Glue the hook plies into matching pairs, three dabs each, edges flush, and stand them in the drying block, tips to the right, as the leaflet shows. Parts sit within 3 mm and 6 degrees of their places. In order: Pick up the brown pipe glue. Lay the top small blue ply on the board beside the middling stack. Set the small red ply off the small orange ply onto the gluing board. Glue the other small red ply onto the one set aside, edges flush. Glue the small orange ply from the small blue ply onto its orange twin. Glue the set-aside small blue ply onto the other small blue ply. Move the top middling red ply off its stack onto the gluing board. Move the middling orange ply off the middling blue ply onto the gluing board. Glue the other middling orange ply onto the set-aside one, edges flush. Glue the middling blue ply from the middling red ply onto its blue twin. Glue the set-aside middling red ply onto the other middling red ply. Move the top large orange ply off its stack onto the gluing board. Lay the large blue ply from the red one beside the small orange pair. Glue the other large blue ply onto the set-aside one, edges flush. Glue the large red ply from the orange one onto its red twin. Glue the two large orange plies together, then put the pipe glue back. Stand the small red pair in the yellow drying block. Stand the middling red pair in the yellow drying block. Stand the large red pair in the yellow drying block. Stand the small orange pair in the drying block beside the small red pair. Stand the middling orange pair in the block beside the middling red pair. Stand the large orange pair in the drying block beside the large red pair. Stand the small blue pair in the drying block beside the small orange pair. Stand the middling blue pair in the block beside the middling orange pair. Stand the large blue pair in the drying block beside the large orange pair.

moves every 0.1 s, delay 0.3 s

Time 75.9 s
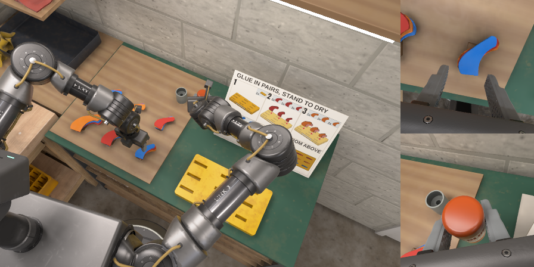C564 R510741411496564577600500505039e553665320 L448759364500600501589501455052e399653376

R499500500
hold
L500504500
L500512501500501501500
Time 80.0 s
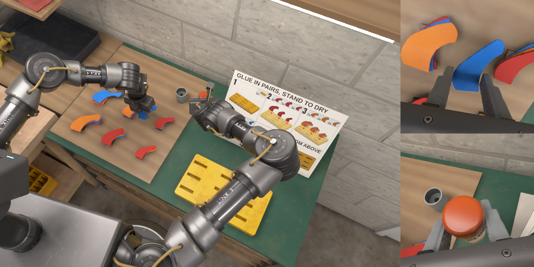C564 R510741411496564577600500505039e554665319 L449764404500600500591500459038e399665379

L500522500
L499515499
hold
L500503499500500500514
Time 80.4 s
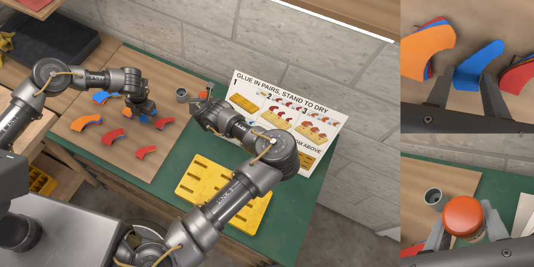C564 R510741411496564576600500505039e554666319 L448774403500600500591500459038e400675379

hold
hold
L500499500
hold
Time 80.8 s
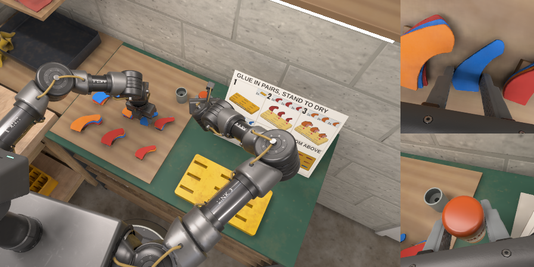C564 R510741411496564577600500505039e554665319 L448776403500600500591500459038e400676379

hold
hold
L500492500
L500483500
L500473498
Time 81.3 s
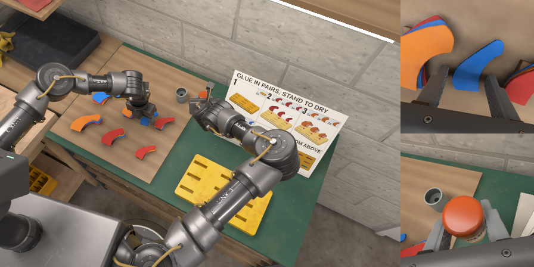C564 R510741411496564576600500505039e554665319 L448776403500600500591500459052e400676379

L499469493
L499474483500502500500
L499483472500504500500
L498492460500506500500
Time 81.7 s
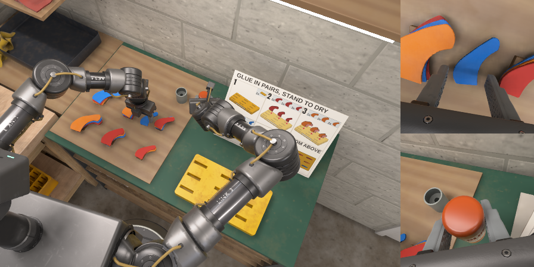C564 R510741411496564576600500505039e554665319 L448769403500600500591500459052e398669379

L498495452499507500500
L498496447499507500500
L499496447500507500500
L499497453500506500500e507494496
